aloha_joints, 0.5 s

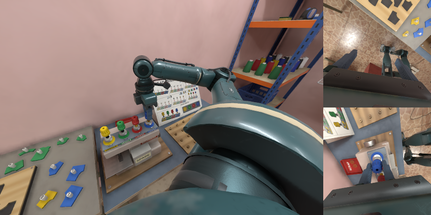R joints 82 73 -69 123 95 -103 163, 360 -312 1024, 0 -1 -100, -92 39 0, 29. L joints -7 114 26 123 120 -92 40, 323 329 1112, 0 0 -100, 0 -100 0, 110. Torso joints 396. Base. Head -51 37. Camera 84 -68 1338, 50 -62 -60, -78 -63 0
[-0.114, 1.983, 0.451, 2.146, 2.088, -1.601, 0.702, 1.00, 1.437, 1.281, -1.205, 2.147, 1.667, -1.798, 2.845, 0.26, 0.396, 0.000, 0.000, 0.000, -0.890, 0.647]

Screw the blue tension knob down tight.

[-0.114, 1.983, 0.451, 2.146, 2.087, -1.601, 0.702, 1.00, 1.434, 1.285, -1.201, 2.149, 1.666, -1.791, 2.898, 0.40, 0.396, 0.000, 0.000, 0.000, -0.888, 0.647]
